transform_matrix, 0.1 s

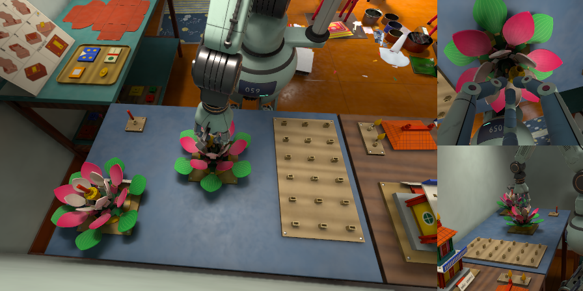R 364 -148 153, -8 -8 -99, -70 -71 12, 12, tips 0 -14 146, 12 7 147, -12 7 146. Base. Camera 687 -99 652, -50 -5 -86, -7 100 -1
matrix: 0.713 -0.696 -0.085 0.364 -0.701 -0.708 -0.084 -0.148 -0.001 0.119 -0.993 0.153; gripper: 0.012; thumb: 0.000 -0.014 0.146; index: 0.012 0.007 0.147; middle: -0.012 0.007 0.146
base: 0.000 0.000 0.000

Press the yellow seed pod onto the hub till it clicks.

matrix: 0.793 -0.598 -0.117 0.362 -0.610 -0.782 -0.131 -0.148 -0.013 0.175 -0.985 0.149; index: 0.012 0.006 0.147; middle: -0.011 0.007 0.147
